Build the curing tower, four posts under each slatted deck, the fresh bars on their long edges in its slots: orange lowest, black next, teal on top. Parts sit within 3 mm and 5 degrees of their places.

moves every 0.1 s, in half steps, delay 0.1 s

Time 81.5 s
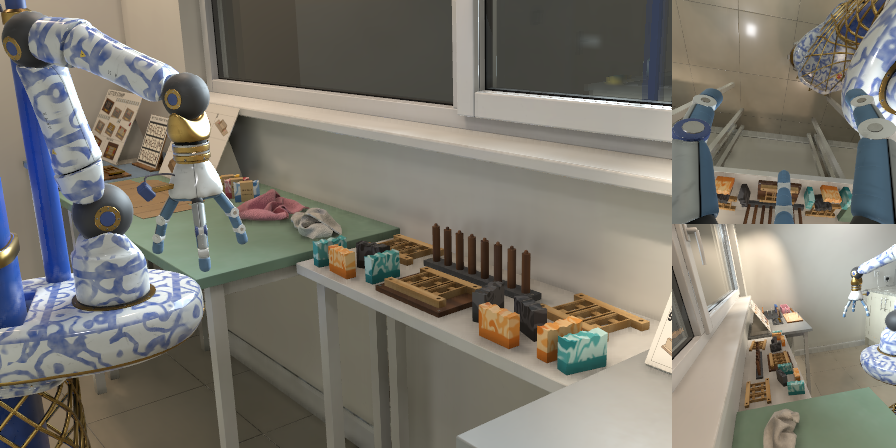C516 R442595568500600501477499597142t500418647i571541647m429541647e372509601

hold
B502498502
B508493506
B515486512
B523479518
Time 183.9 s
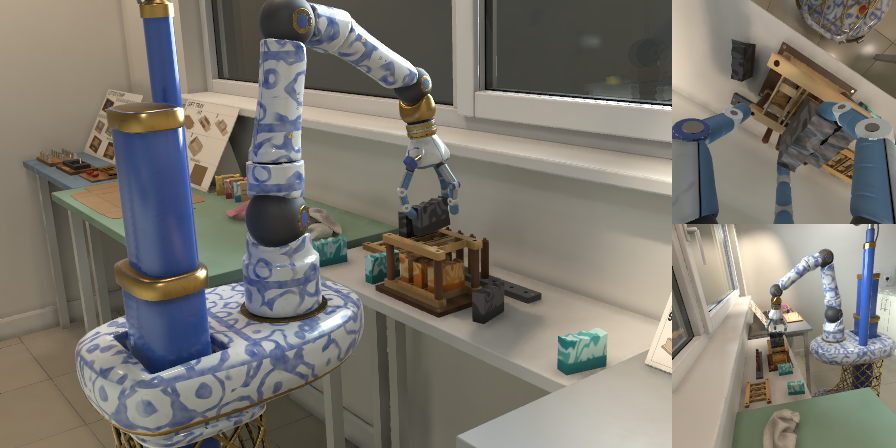C516 R547604649516599497444512582086t500450647i545525647m455525646e481507604

R499520497
R498516499501500503500
R498510499i483498498
R499504497499500504500m517498498
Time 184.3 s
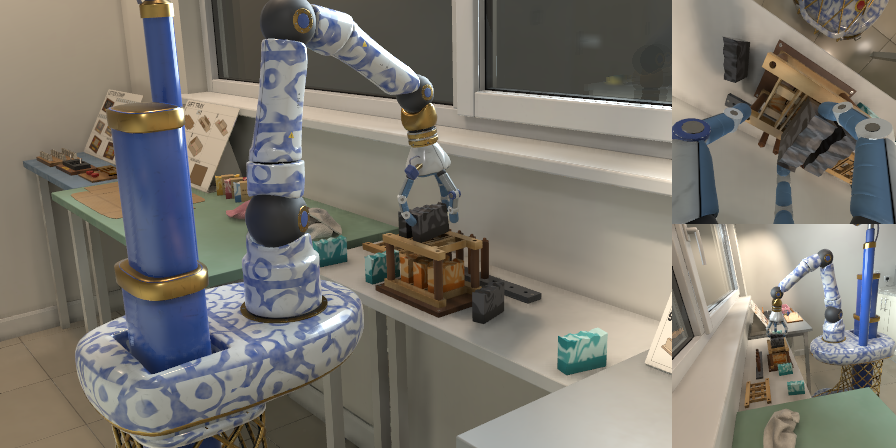C516 R547608648514599500443508582086t500450647i545525646m455525646e482507605

R503504499495500509500e504506527
R505504504491500512500
R506504507491500512500i482498498
R507504505494500510500m518498498
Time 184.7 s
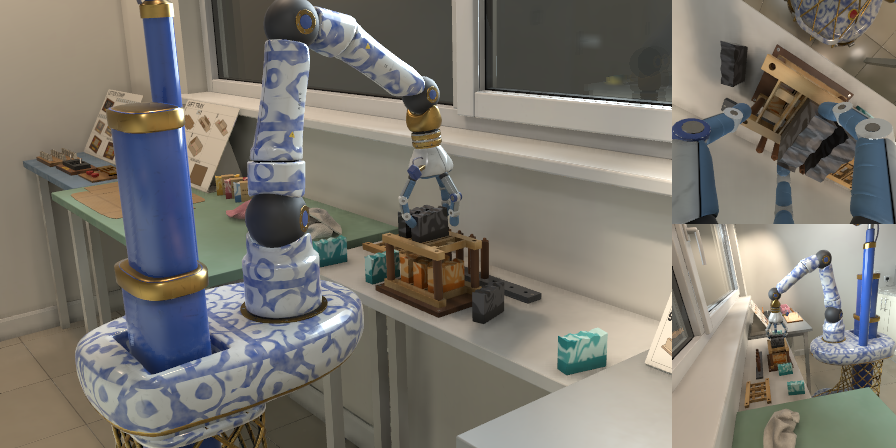C516 R547610648509600496443508582086t500450647i545525646m455525646e483509610

hold
Ri481498498
hold
Ri481497498m519498498
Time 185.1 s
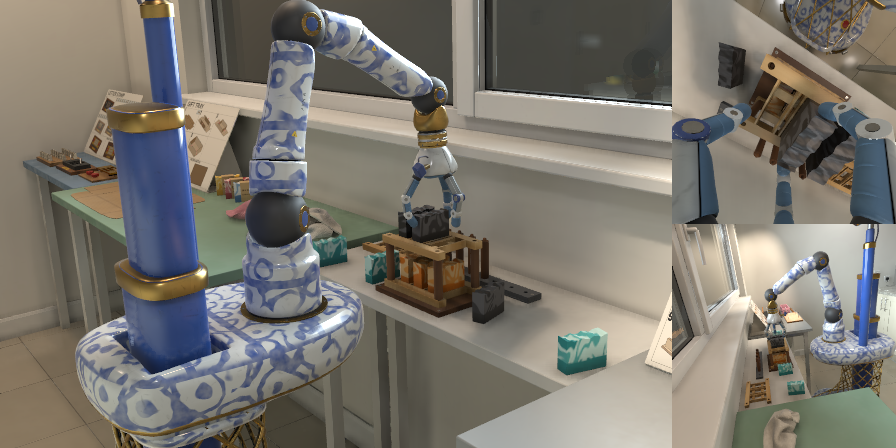C516 R548610649504600493443508582086t500450647i545525646m455525646e485510614

hold
Ri480497498
hold
Rm520497498
hold
Ri479497497
R501498498
R501496498i479496497m521497498
hold
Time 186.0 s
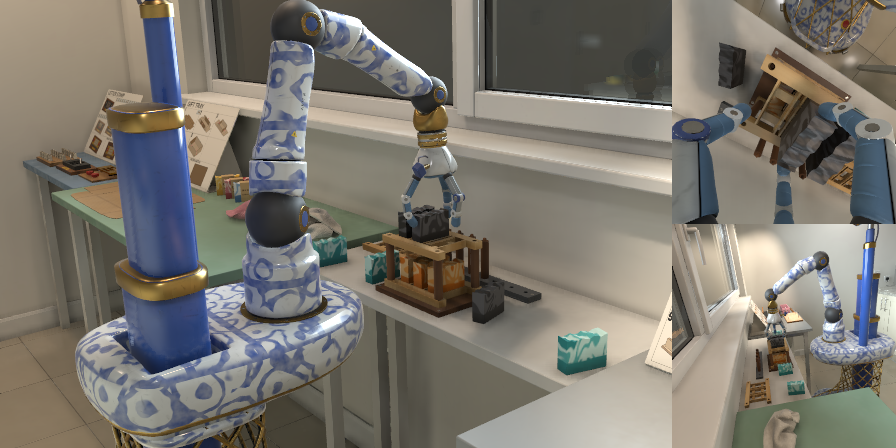C516 R548610649504600493443508582086t500450647i545526647m455525647e485510614

hold
Ri478496497
Rm522497497
hold
R502500501
Ri477496497
R500504500m523497497
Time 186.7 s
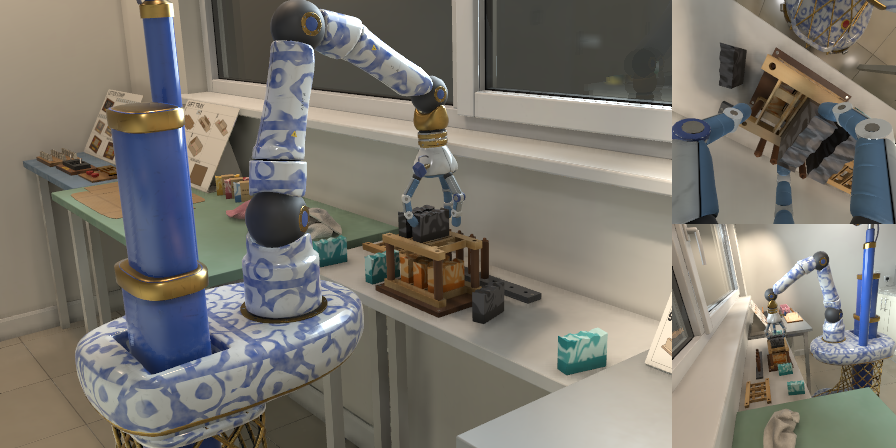C516 R548610649504600493443508582086t500450647i545526647m455525647e485510614

R500504500t500494500i483499498m517500498
R500502500t500488500i489503500m511504500
Rt500485500i494506501m506507501
Ri496507501m503508501
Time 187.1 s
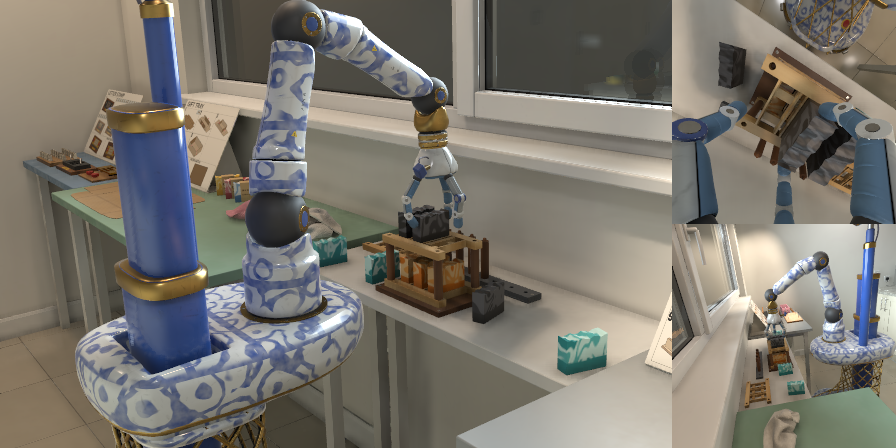C516 R548611649504600494443508582093t500442647i545527647m455527647e485510614

Ri498506501m501507501
Ri501505501m500505500
Ri502505500m499505500
Ri503505500m498505499
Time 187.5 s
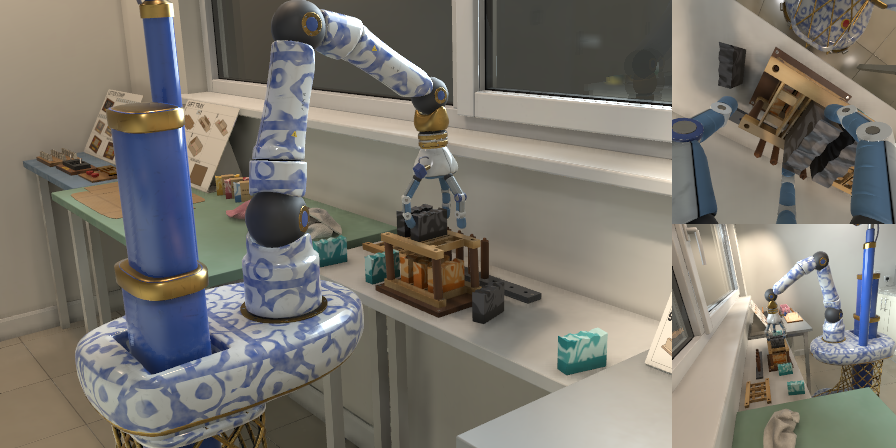C516 R548611649504600494443507582105t500434647i547534648m454535648e485510614

Ri505501499m496504499
Ri508498499m492498499
Ri508496499m491495499
hold
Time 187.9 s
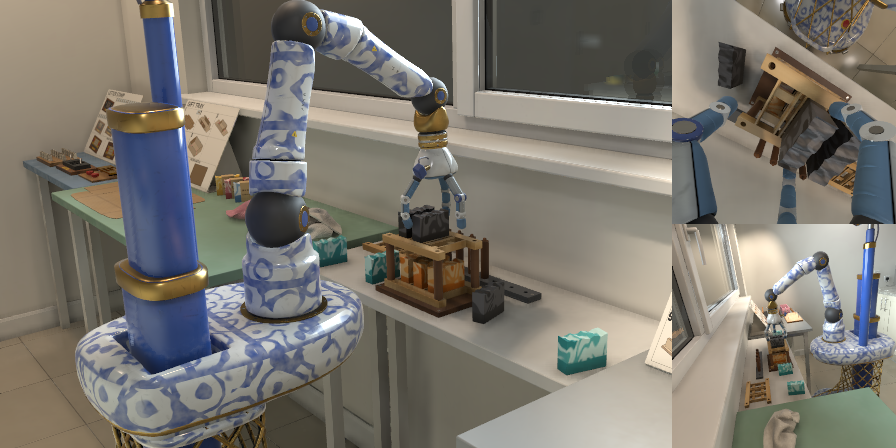C516 R548611649504600494443508582112t500434647i553535647m448537647e485510614

hold
hold
R500486500i501500500
R500462500
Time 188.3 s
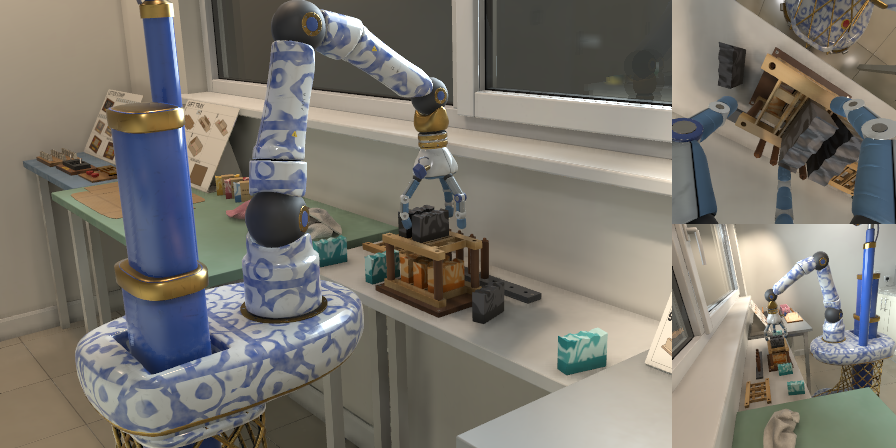C516 R548611649504600494443508582115t500434647i556533647m443533646e485510614

R509446487498496499500
R529446464498492499500
R546474441498488499500t500502500m501499500
R557516425498484499500t500505500i494497500m507496501
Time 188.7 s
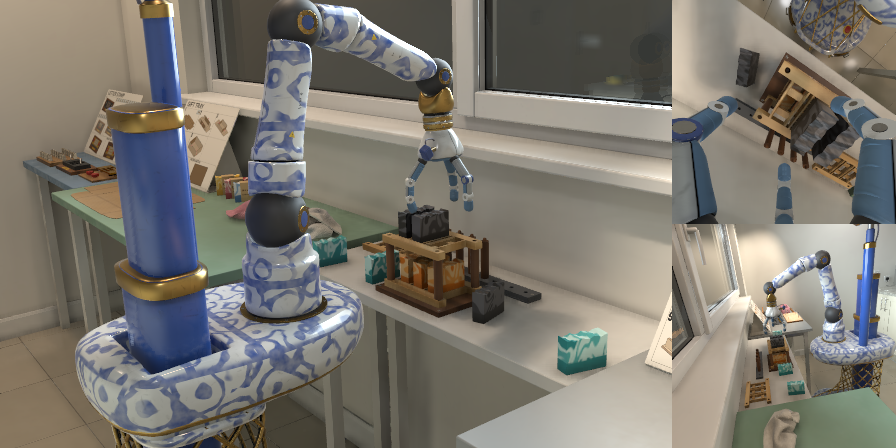C516 R553600644505600493440508579116t500434647i557533647m443533646e484509610

R561548419496482499500t500502500i499499500m502498500
R563564419497482497500t500502500i497498500m504497500
R559572424497482497500t500509500i490494500m511493500
R553578430497482497500t500499500i499499500m501499500
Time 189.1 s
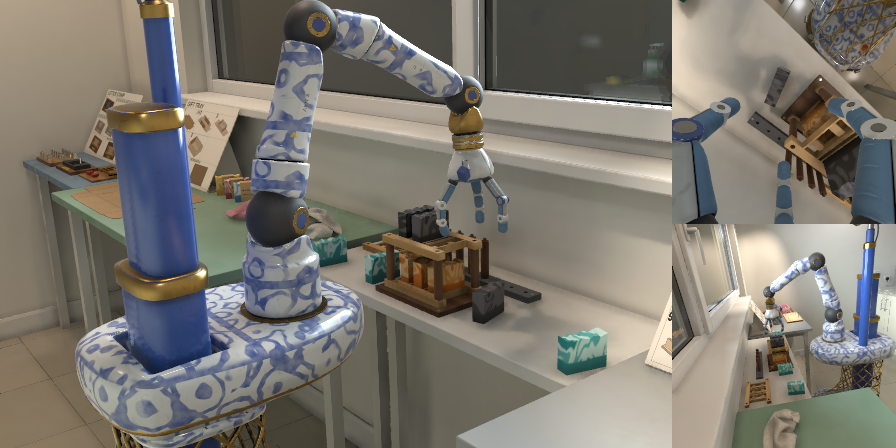C516 R566611628507600493430510571108t500438647i554531647m447530647e491511612

R541576445497486497500t500499500i501501500m497502500e551524528
R524566464497492497500
R511548483
R505526493
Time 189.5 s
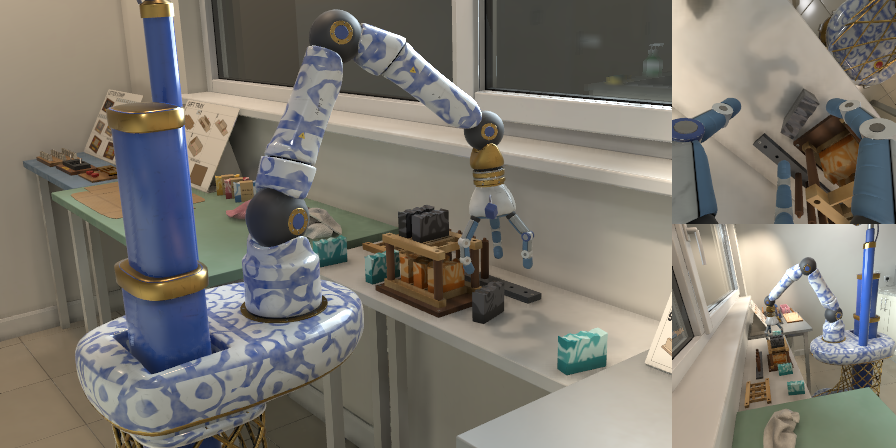C516 R573626618508599492424511564107t500438647i553531647m447531647e502515617

R503510499
hold
hold
hold
R502518501500498500500
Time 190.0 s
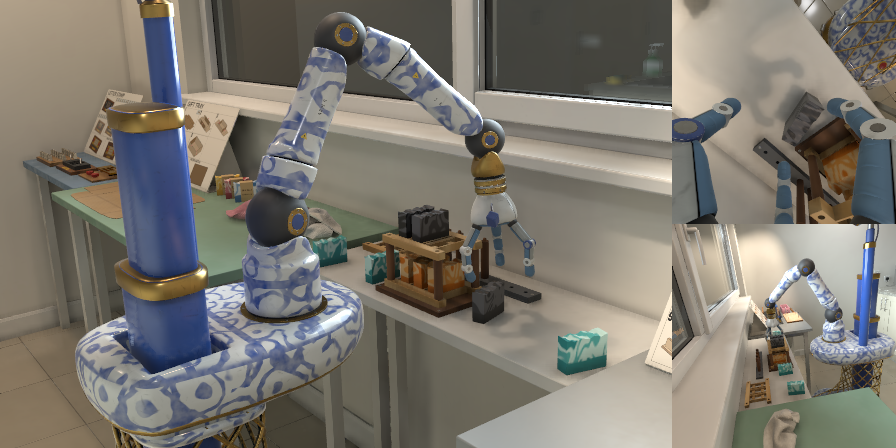C516 R574628617509599492424512564108t500438647i553531647m446531647e504517618

R502536501
R502544501500498500500
R500540500t500504500i499499500m502499500
R500534500t500509500i494496500m507496500
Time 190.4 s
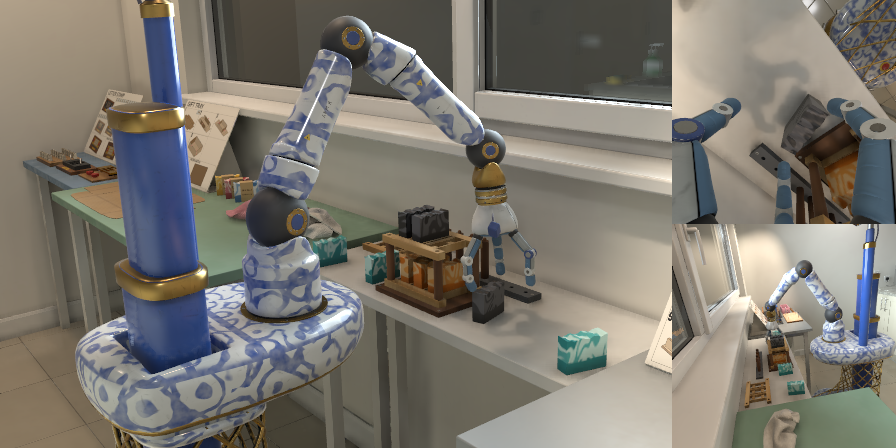C516 R574634618509599492423512563108t500438647i553531647m446531647e507519620

R500526500t500511500i491494500m510494500
R499518502t500502500i500500499m501500500
R500510500t500501500i496498500m505497500
Rt500506499i489494499m511494499
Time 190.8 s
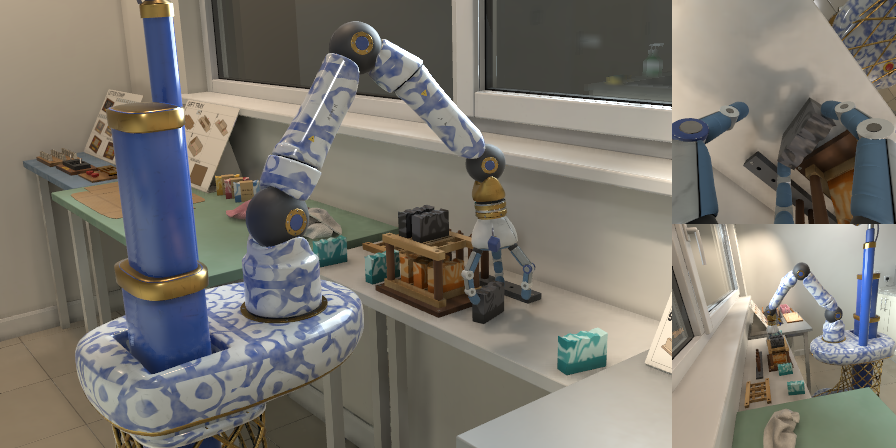C516 R574640618509599492423512563092t500447647i548527647m453527647e510521621

Rt500515499i479488498m521488498
Rt500515498i480489497m520489497
Rt500498500i497501500m501502500
Rt500492501i498504500m501504500
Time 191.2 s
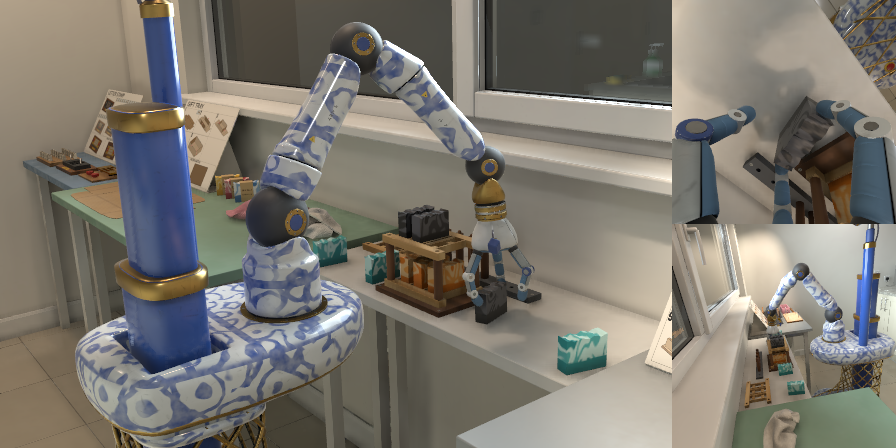C516 R574641618509599492423512563078t500458646i545521647m456521647e511521621

Rm501505500
Ri496503500m503504500
R500500500i495502500m504503500
hold
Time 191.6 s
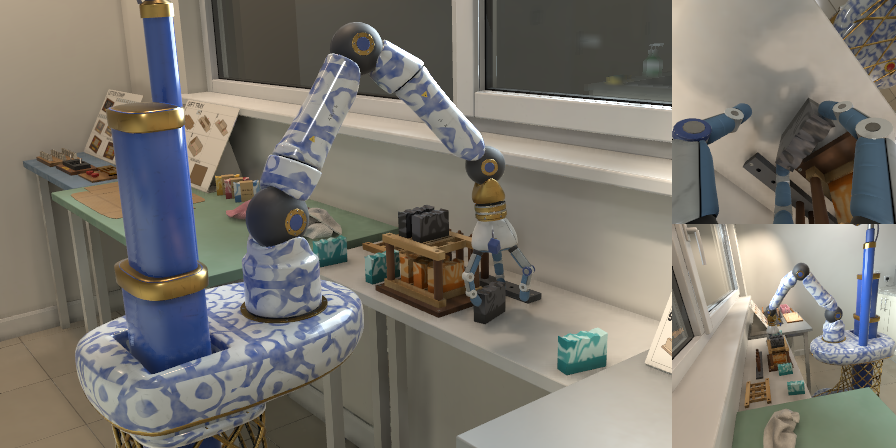C516 R574641618509599492423512563087t500451647i546525647m454525647e511521621

Ri495501500m505501500
hold
Ri494500500m506500500
Ri494499500m507499500
hold
Ri493498500m507498500
Rm508498500
R500490500i492498499m508498499
